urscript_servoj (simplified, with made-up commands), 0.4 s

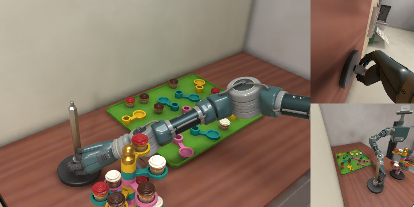R joints 74 41 -92 63 14 -22 8, 805 -302 45, 66 -57 -49, 66 75 1, 28, tips 15 26 124, 24 68 125, 6 69 125, -10 43 56, -22 42 51. Torso joints 621. Base. Camera 606 466 778, -2 -83 -56, -100 0 4
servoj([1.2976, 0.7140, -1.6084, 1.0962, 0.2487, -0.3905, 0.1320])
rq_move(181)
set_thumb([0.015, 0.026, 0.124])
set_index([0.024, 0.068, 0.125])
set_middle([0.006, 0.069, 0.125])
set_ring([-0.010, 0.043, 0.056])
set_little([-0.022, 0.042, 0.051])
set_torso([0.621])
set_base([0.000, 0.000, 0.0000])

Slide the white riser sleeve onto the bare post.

servoj([1.2792, 0.7075, -1.5975, 1.0835, 0.2244, -0.3830, 0.1460])
rq_move(221)
set_thumb([0.016, 0.036, 0.122])
set_index([0.023, 0.063, 0.124])
set_middle([0.006, 0.065, 0.123])
set_ring([-0.010, 0.043, 0.055])
set_little([-0.021, 0.042, 0.051])
set_base([0.000, 0.000, -0.0001])
